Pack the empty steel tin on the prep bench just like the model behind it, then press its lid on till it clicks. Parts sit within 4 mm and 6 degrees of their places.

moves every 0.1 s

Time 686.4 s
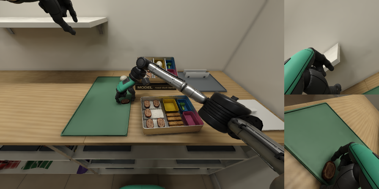C542 R477596340498600499403497476042t515508624i515585625m507544574r490540566l478539559e560558293 L444510342500582558503558419020t516478624i515428626m506457574r490460566l479461560e380518250 E500534

hold
Rt500506500i500494500
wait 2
Rt500504500i500495500
Ri500495500
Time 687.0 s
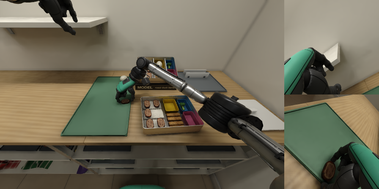C542 R477595340498600499403497476034t515514624i515581625m507544574r490540566l478539559e561558293 L444510342500582558503558419020t516478624i515428626m506457574r490460566l479461560e380518250 E500534

Rt500498500i500495500
Ri500499500
Rt500502500i501498500m500500499r500500499
Rm500500498r500501498l501500499
Rl501501498
hold
Rm500500499r500500499
hold
R500497499
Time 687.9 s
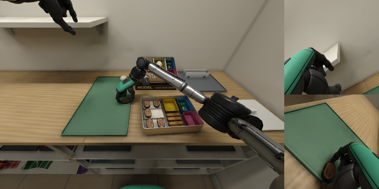C542 R477595340498600499403497476033t515514624i515580625m507544572r490541564l479540558e561558293 L444510342500582558503558419020t516478624i515428626m506457574r490460566l479461560e380518250 E500534

R500492499
R500483500
R500476500500500499500t500502500i500497500e500485504
R499473500
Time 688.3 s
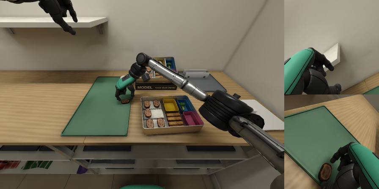C542 R477590340498600499403498476031t515515624i516578625m507544572r490541564l479540558e561555294 L444510342500582558503558419020t516478624i515428626m506457574r490460566l479461560e380518250 E500534

R500482500500500499500t500502500
R500493500t500502500i500498500m499500503r500500502l500499502
R500499500t500504500i500496500
R500500500t500504500i500496500
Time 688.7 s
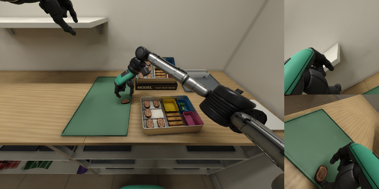C542 R477585340499600499403499476027t515518624i516575625m506544574r490540565l479539559e560553295 L444510342500582558503558419020t516478624i515428626m506457574r490460566l479461560e380518250 E500534

Rt500504500i500496500
Rt499504500i499496500
Rt499504500i499496500
Rt500504500i500496500
